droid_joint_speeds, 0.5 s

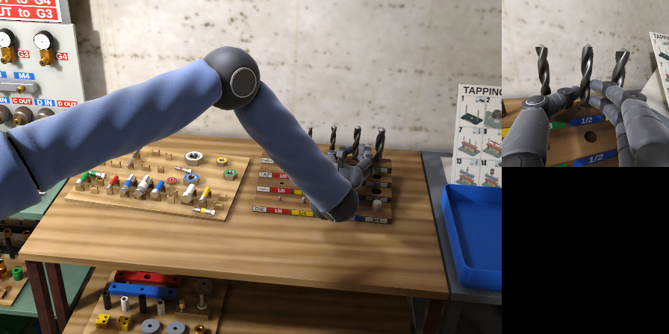R joints 21 104 -124 73 60 -52 -129, 87 -1302 106, 43 -90 2, -90 -43 0, 12, tips 0 -18 176, 15 16 178, -15 16 178. Torso joints 663. Base. Camera -827 -118 967, 64 -56 -53, -66 -76 1

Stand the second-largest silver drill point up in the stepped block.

[0.00, 0.00, 0.00, 0.00, 0.00, 0.00, 0.00, 0.86, 0.000, -0.051, 0.018, 0.000, 0.042, 0.015, 0.000, 0.042, 0.014, 0.000, 0.000, 0.000, 0.000]
